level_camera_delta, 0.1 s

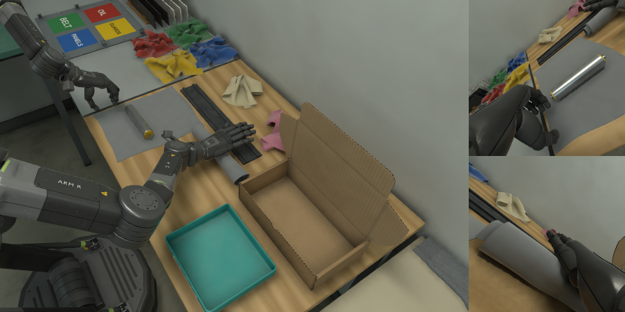R -18 857 763, 40 87 30, 69 -50 52, 30, tips 56 104 74, 27 144 97, 4 153 102, -17 144 98, -40 123 85. L -427 788 909, 2 100 1, -84 2 -54, 44, tips 15 -17 124, 21 -76 125, 4 -76 125, -13 -77 121, -27 -79 109. Base. Camera 841, 0 76 65, 100 0 0

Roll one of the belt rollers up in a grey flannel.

R508501506500500499501t501500500i500500500m500499500r500500500l500499501 L500500500500500500499t500500500m500500500r500500500l500500500 B500500500
